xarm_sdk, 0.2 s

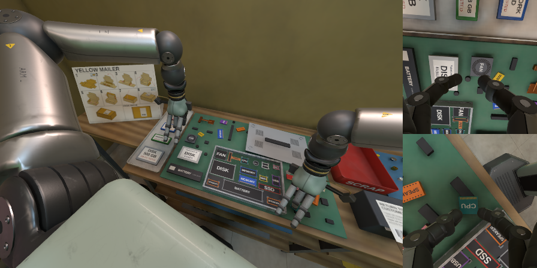R 409 -179 50, -27 -19 -94, -90 40 18, 19, tips 0 -19 145, 23 99 132, 0 18 147, -23 99 132. L 447 331 134, 0 0 -100, 98 20 0, 21, tips 0 20 145, 23 -102 130, 0 -18 146, -23 -102 130. Base. Head 30 48. Camera 123 41 551, 58 34 -74, 50 -86 0
right.set_servo_cartesian([409.3, -179.1, 50.3, 169.2, -16.5, -111.0])
right.set_gripper_position(131)
right.move_thumb(0.0, -19.2, 144.6)
right.move_index(23.0, 98.9, 132.4)
right.move_middle(0.0, 17.9, 146.7)
right.move_ring(-23.0, 98.9, 132.4)
left.set_servo_cartesian([446.9, 331.3, 133.9, -179.9, 0.1, 101.8])
left.set_gripper_position(139)
left.move_thumb(0.0, 20.2, 144.7)
left.move_index(23.0, -102.0, 129.8)
left.move_middle(0.0, -18.1, 146.5)
left.move_ring(-23.0, -102.0, 129.8)
base.move(0.0, 0.0, 0.0)
head.move(30.2, 47.7)

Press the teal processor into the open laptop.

right.set_servo_cartesian([409.2, -182.5, 46.2, 165.0, -13.9, -112.1])
right.set_gripper_position(132)
right.move_thumb(0.0, -19.1, 144.6)
right.move_index(23.0, 102.0, 130.0)
right.move_middle(0.0, 18.3, 146.8)
right.move_ring(-23.0, 102.0, 130.0)
left.set_servo_cartesian([446.8, 331.9, 133.7, -179.9, 0.1, 101.8])
left.set_gripper_position(135)
left.move_thumb(0.0, 20.0, 144.7)
left.move_index(23.0, -103.5, 129.1)
left.move_middle(0.0, -17.6, 147.0)
left.move_ring(-23.0, -103.5, 129.1)
base.move(0.0, 0.1, 0.0)
